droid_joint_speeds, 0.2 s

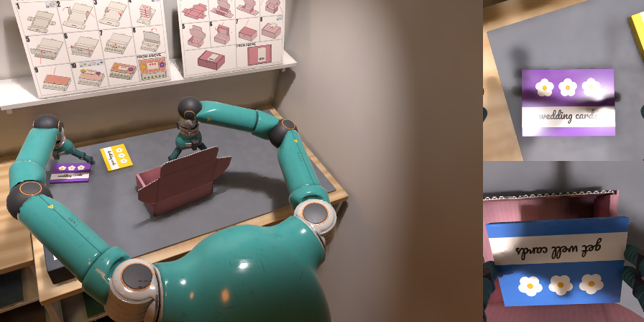R joints 115 46 -65 87 -86 100 -29, 543 -61 124, 1 0 -100, 11 -99 0, 120, tips 0 -73 146, 12 64 147, -12 64 146. L joints 115 60 -89 54 -77 65 -92, 739 308 71, 33 -8 -94, -34 -94 -3, 126, tips 0 84 140, 12 -82 142, -12 -82 142. Torso joints 373. Base. Camera -293 276 1024, 60 -40 -69, -44 -89 13

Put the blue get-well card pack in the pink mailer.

[0.15, -0.51, -0.06, -0.29, -0.05, -0.02, 0.24, 0.17, 0.000, 0.000, 0.000, 0.000, 0.000, 0.000, 0.000, 0.000, 0.000, 0.00, 0.00, 0.00, 0.01, 0.00, 0.00, 0.00, 0.00, 0.000, 0.000, 0.000, 0.000, 0.000, 0.000, 0.000, 0.000, 0.000, 0.000, 0.000, 0.000, 0.00]
